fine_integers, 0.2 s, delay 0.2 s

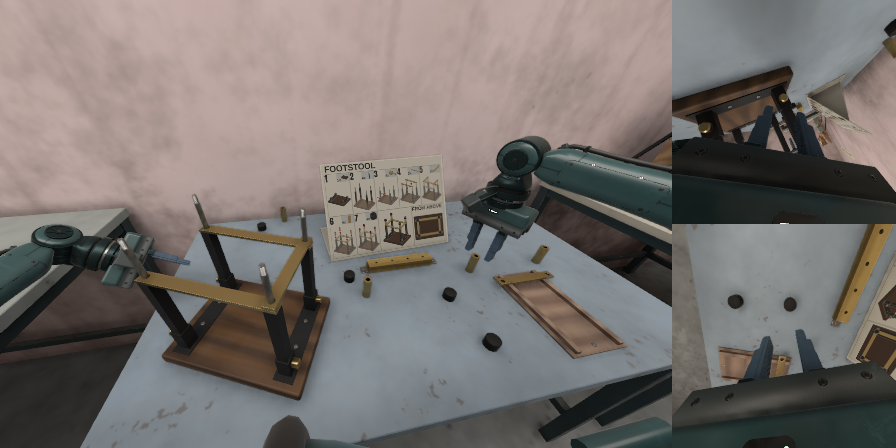R 442 -400 171, -1 1 -100, 92 40 -1, 33. L 562 282 106, 8 -81 -57, 75 -33 57, 31. Base. Head -10 34. Camera 117 -15 502, 82 -14 -56, -17 -98 0
44213,-39967,17106,-17153,-26144,-6,3318,56153,28222,10594,19895,9627,-3910,3114,0,0,0,-1754,5941

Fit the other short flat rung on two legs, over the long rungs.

45186,-50471,12174,-19639,-24401,32,3318,56153,28216,10602,19900,9628,-3910,3114,1,-1,0,-1731,5953
